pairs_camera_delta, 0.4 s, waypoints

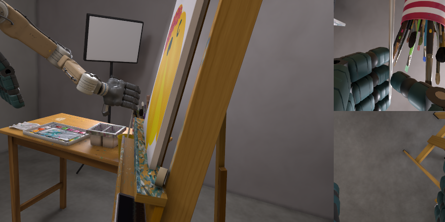R -406 -31 522, -10 97 23, 72 -10 69, 156, tips 0 -96 181, 43 93 184, 14 93 184, -14 93 184, -43 93 184. L -164 -57 1327, 65 21 73, -74 -4 67, 0, tips 0 15 179, 43 -9 183, 14 -9 183, -14 -10 183, -43 -9 183. Camera 566, 9 -97 -23

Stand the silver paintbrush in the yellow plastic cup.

R: position x=+0 y=+0 z=+0 rotation rx=+0.0 ry=+0.0 rz=-0.1 | L: position x=-5 y=+31 z=+5 rotation rx=-1.0 ry=+0.3 rz=+0.4 thumb thumb_x=+0 thumb_y=-13 thumb_z=-6 index index_x=+0 index_y=+7 index_z=-3 middle middle_x=+0 middle_y=+7 middle_z=-3 ring ring_x=+0 ring_y=+7 ring_z=-3 little little_x=+0 little_y=+6 little_z=-3
